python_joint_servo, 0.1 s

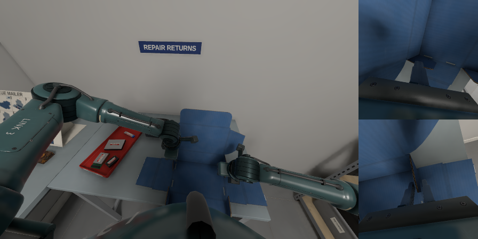R joints 51 49 -85 124 31 -78 80, 399 -167 49, 42 0 -91, -2 -100 -1, 20. L joints 91 25 -114 109 66 -66 0, 435 68 94, 26 -2 -97, -97 3 -26, 0. Torso joints 501. Base. Head 7 40. Camera 113 10 579, 76 9 -65, 12 -99 0
right.servo_j([0.890, 0.858, -1.479, 2.161, 0.537, -1.367, 1.404])
right.gripper.move(0.020)
left.servo_j([1.588, 0.444, -1.994, 1.907, 1.159, -1.144, -0.007])
left.gripper.move(0.000)
torso.move(0.501)
base.move(0.000, 0.000, 0.000)
head.move(0.119, 0.701)

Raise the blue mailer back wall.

right.servo_j([0.891, 0.856, -1.478, 2.156, 0.540, -1.367, 1.402])
left.servo_j([1.564, 0.444, -2.036, 1.997, 0.958, -1.168, 0.154])
